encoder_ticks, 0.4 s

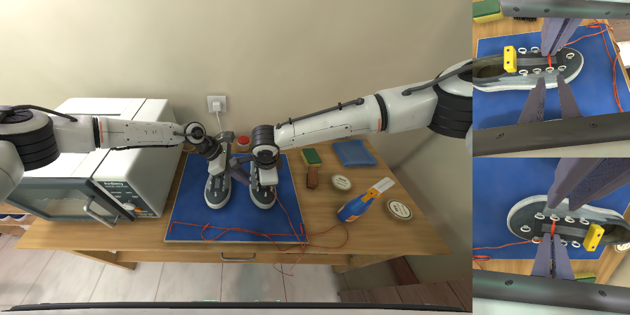R joints 98 17 -121 98 78 -69 -6, 482 -114 102, 23 -19 -96, 97 4 22, 4. L joints 85 23 -112 80 -54 38 -56, 487 -38 105, -5 -63 -78, -100 2 5, 22. Torso joints 362. Base. Head 0 49. Camera 148 0 608, 66 0 -75, 0 -100 0
3161,2243,667,3164,2933,1257,1978,4,3015,2309,769,2962,1436,2482,1416,22,362,0,0,2048,2049,2602

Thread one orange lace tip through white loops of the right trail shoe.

3161,2244,668,3165,2933,1258,1978,0,2974,2360,786,3003,1421,2413,1364,22,362,0,0,2048,2048,2601
